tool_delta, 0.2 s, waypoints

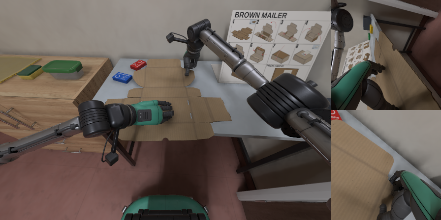R 108 336 523, -2 98 -22, 9 22 97, 30, tips 16 16 107, 16 78 107, 6 44 74, -10 40 66, -22 39 60. L -40 344 255, 3 73 68, -100 3 1, 96, tips 15 10 123, 21 -107 124, 4 -107 125, -12 -108 121, -28 -105 102. Base. Head 0 34. Camera 358, 0 77 63, 100 0 0

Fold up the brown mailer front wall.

R494477461498496483499t500500500i500500500m500500501r500500500l500500500 L508500509497502503500t503499500i512495497m500501500r500500500l500499499 B500500500
